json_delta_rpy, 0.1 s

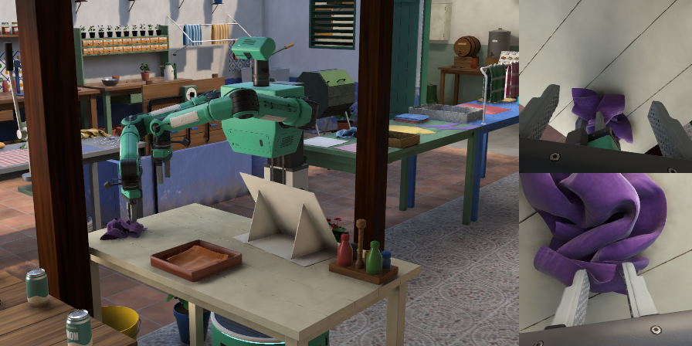R 646 -200 65, 0 0 -100, -37 -93 0, 34. L 575 -74 238, -1 0 -100, 85 53 0, 91. Base. Camera 2298 1907 887, -74 -63 -24, -65 76 -1

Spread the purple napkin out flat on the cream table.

{"right": {"position": {"x": -0.2, "y": 0.5, "z": -0.5}, "grip": 0.18}}
